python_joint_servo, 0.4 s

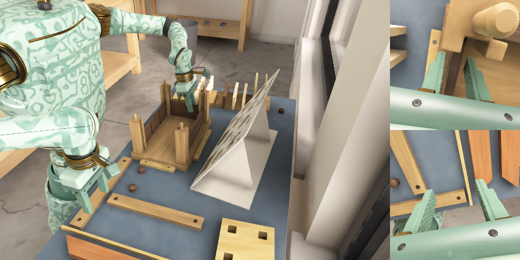R joints 123 72 -120 117 -117 97 13, 421 -362 155, 0 -1 -100, -1 -100 1, 56. L joints 81 49 -85 117 95 -100 -82, 474 203 82, 21 0 -98, -1 -100 0, 27. Torso joints 293. Base. Camera 774 -705 682, -24 76 -60, 95 30 0
right.servo_j([2.150, 1.264, -2.089, 2.042, -2.035, 1.700, 0.232])
right.gripper.move(0.056)
left.servo_j([1.419, 0.854, -1.485, 2.037, 1.660, -1.743, -1.424])
left.gripper.move(0.027)
torso.move(0.293)
base.move(0.000, 0.000, 0.000)

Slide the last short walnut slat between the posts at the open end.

left.servo_j([1.454, 0.860, -1.479, 2.052, 1.709, -1.772, -1.400])
